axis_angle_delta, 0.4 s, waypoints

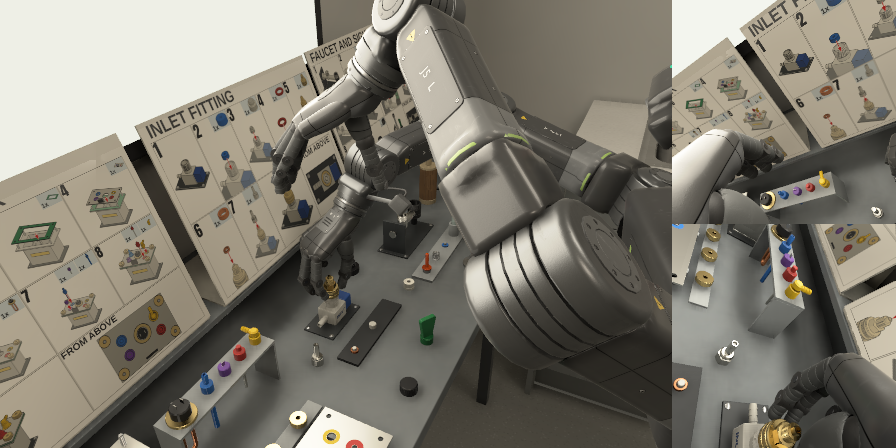R 556 -71 74, 0 0 -100, 70 72 0, 25, tips 15 26 125, 24 66 126, 6 68 126, -10 40 66, -22 39 59. L 500 66 350, 0 0 -100, -100 0 0, 96, tips 15 12 123, 21 -106 124, 4 -106 125, -13 -107 122, -28 -104 102. Base. Camera 340 647 638, 23 -83 -51, -97 -23 -6

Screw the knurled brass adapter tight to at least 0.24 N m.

right position: -0.1 -0.1 -0.1; rotation: -0.02 0.02 -1.00 26.2; gripper: 0.8; thumb: 0.2 1.9 -0.5; index: -0.1 -0.9 -0.3; middle: 0.0 -0.9 -0.3; ring: 0.0 0.0 -0.3; little: 0.1 0.0 -0.3
left position: 0.0 0.0 0.0; rotation: -0.98 0.18 -0.04 0.1
base: 0.0 0.0 0.0
